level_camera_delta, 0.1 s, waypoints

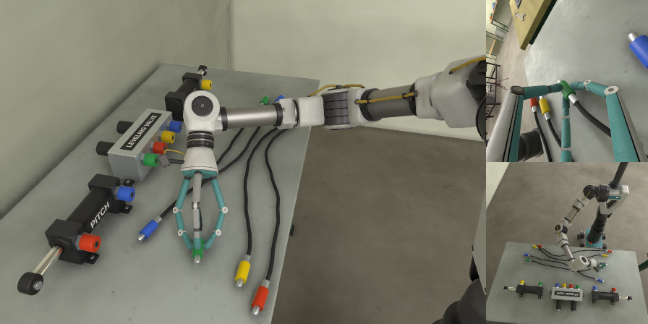R -92 612 514, 0 65 -76, -1 76 65, 17, tips 0 -15 198, 14 5 199, -14 5 198. Base. Camera 644, 0 61 79, 100 0 0

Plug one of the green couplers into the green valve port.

R495463518499525501485t500517494i471485486m527484487 B500499500
